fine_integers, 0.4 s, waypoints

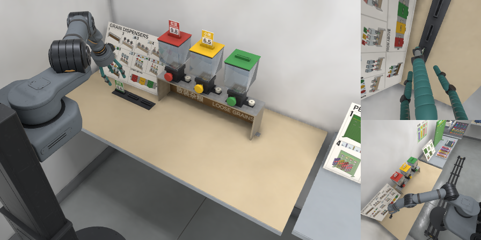R 666 299 123, 32 -1 -95, -47 -87 -15, 80. Base. Camera -329 -772 1164, 60 40 -69, 55 -84 -1
66595,29865,12311,-29291,7830,-4794,7982,0,0,0

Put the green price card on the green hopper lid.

66809,29893,5144,-29099,7912,-4927,7981,-1,6,0
